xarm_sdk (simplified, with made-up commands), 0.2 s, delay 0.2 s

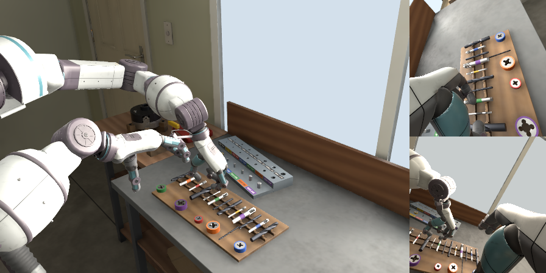R 578 162 282, 12 38 -92, 58 72 37, 119, tips 21 -14 152, 30 130 154, 6 130 154. L 578 427 76, -31 7 -95, -95 3 31, 22, tips 24 -29 133, 25 -88 135, 9 -54 93. Base. Camera 1068 -556 790, -40 81 -44, 91 42 -5
right.set_servo_cartesian([577.7, 161.8, 282.3, 157.8, -7.6, 144.5])
right.set_gripper_position(850)
right.move_thumb(21.3, -13.6, 151.9)
right.move_index(29.9, 129.6, 153.6)
right.move_middle(5.8, 130.3, 154.5)
left.set_servo_cartesian([578.1, 427.2, 76.3, 161.7, 3.3, -92.8])
left.set_gripper_position(154)
left.move_thumb(24.1, -29.3, 133.5)
left.move_index(25.0, -87.9, 135.0)
left.move_middle(8.6, -54.5, 92.8)
base.move(0.0, 0.0, 0.0)

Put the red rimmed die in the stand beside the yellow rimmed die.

right.set_servo_cartesian([577.9, 161.9, 282.3, 157.8, -7.7, 144.5])
right.move_thumb(21.2, -13.5, 151.9)
right.move_index(30.0, 129.5, 153.6)
right.move_middle(5.7, 130.2, 154.5)
left.set_servo_cartesian([598.5, 331.9, 65.2, 178.5, -3.3, -73.5])
left.set_gripper_position(155)
left.move_thumb(24.1, -29.8, 133.5)
left.move_index(24.6, -87.8, 134.9)
left.move_middle(8.6, -54.5, 92.9)
base.move(0.1, -0.2, 0.0)
